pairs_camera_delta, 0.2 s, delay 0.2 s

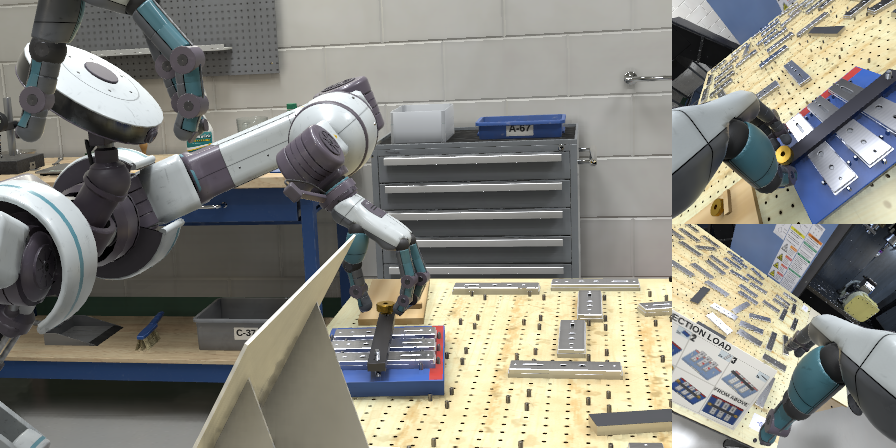R -187 -87 904, 6 98 19, 97 -1 -22, 119, tips 21 -14 152, 30 130 154, 6 130 155. L 74 120 1710, 4 98 19, -96 -1 28, 36, tips 21 -29 153, 33 -86 154, 9 -86 155. Camera 521, -6 -98 -19

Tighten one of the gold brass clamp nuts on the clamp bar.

R: position x=+1 y=+1 z=+0 rotation rx=+0.1 ry=+0.1 rz=+0.0 thumb thumb_x=+0 thumb_y=+0 thumb_z=+0 index index_x=+0 index_y=+0 index_z=+0 middle middle_x=+0 middle_y=+0 middle_z=+0 | L: position x=+2 y=-1 z=-2 rotation rx=-1.5 ry=-35.4 rz=-7.5 grip=-1 thumb thumb_x=+0 thumb_y=+0 thumb_z=+0 middle middle_x=+0 middle_y=-1 middle_z=+0
